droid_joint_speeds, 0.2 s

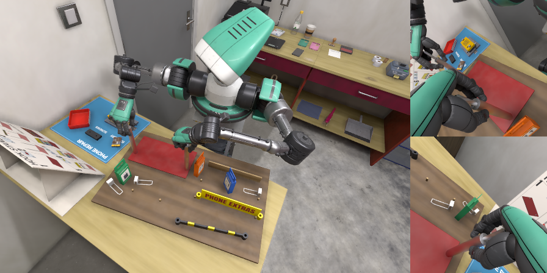R joints 144 95 -102 137 85 -85 41, 404 -299 167, 1 1 -100, 100 3 1, 12, tips 15 34 124, 24 61 126, 6 61 125, -10 42 57, -22 41 51. L joints 107 27 -74 96 122 -80 -41, 409 -49 175, 0 0 -100, 40 91 0, 11, tips 16 -34 124, 24 -60 126, 6 -60 125, -10 -41 57, -21 -40 52. Torso joints 185. Base. Camera 869 113 808, -64 -14 -75, -30 95 8

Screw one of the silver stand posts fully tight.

[-0.08, -0.52, 0.09, 0.14, -0.45, -0.81, 1.89, 1.00, 0.000, 0.000, 0.000, 0.000, 0.000, 0.000, 0.000, 0.000, 0.000, -0.005, 0.004, -0.003, -0.002, 0.004, -0.006, -0.02, -0.56, 0.05, -0.74, 0.36, -0.93, -1.42, 1.00, 0.000, 0.000, 0.000, 0.000, 0.000, 0.000, 0.000, 0.000, 0.000, 0.000, 0.000, 0.000, 0.000, 0.000, 0.000, -0.006, 0.000, 0.000, 0.00]
